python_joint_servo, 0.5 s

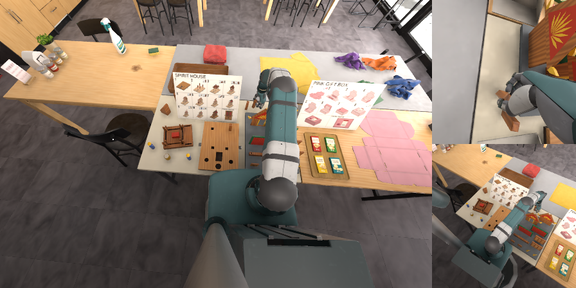R joints 9 74 54 52 122, 725 -81 45, 39 46 -80, -52 -61 -60, 9, tips 18 49 120, 23 72 97, 5 74 103. Torso joints 726. Base. Head 1 65. Camera 0 174 856, 42 1 -91, 2 -100 0
arm.servo_j([0.152, 1.287, 0.948, 0.904, 2.128])
arm.gripper.move(0.009)
arm.move_thumb(0.018, 0.049, 0.120)
arm.move_index(0.023, 0.072, 0.097)
arm.move_middle(0.005, 0.074, 0.103)
torso.move(0.726)
base.move(0.000, 0.000, 0.000)
head.move(0.021, 1.137)

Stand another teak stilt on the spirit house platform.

arm.servo_j([0.152, 1.233, 0.982, 0.925, 2.128])
arm.gripper.move(0.000)
arm.move_thumb(0.020, 0.067, 0.109)
arm.move_index(0.023, 0.070, 0.097)
arm.move_middle(0.005, 0.073, 0.103)
